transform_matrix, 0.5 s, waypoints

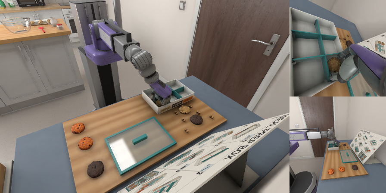R 715 -49 40, -6 -10 -99, 80 59 -11, 27, tips 18 15 122, 15 81 123, 7 33 75, -8 30 69, -17 31 61. Base. Camera 1093 -429 511, -62 47 -63, 60 80 0
matrix: -0.597 0.799 -0.064 0.715 0.801 0.591 -0.096 -0.049 -0.039 -0.109 -0.993 0.040; gripper: 0.027; thumb: 0.018 0.015 0.122; index: 0.015 0.081 0.123; middle: 0.007 0.033 0.075; ring: -0.008 0.030 0.069; little: -0.017 0.031 0.061
base: 0.000 0.000 0.000

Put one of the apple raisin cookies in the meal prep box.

matrix: -0.609 0.791 -0.061 0.717 0.792 0.603 -0.092 -0.047 -0.035 -0.104 -0.994 0.070; gripper: 0.032; thumb: 0.013 0.011 0.122; index: 0.015 0.082 0.123; middle: 0.007 0.033 0.076
